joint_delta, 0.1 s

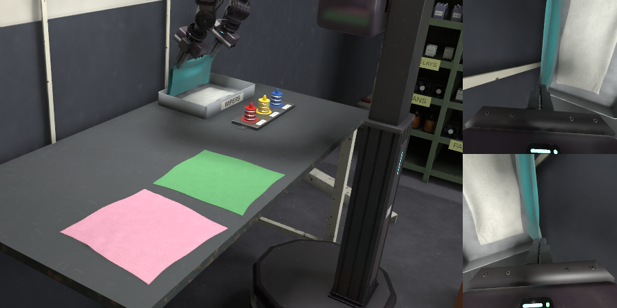R joints 85 30 -111 84 -49 -25 51, 621 -129 147, 49 1 -87, 87 -1 49, 3. L joints 87 20 -113 80 -51 -24 57, 623 82 148, 49 1 -87, -87 0 -49, 3. Torso joints 843. Base. Camera -440 1565 671, 44 -79 -43, -85 -51 8

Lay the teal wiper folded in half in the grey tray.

R477505484511549458488503 L479504483510542458494502
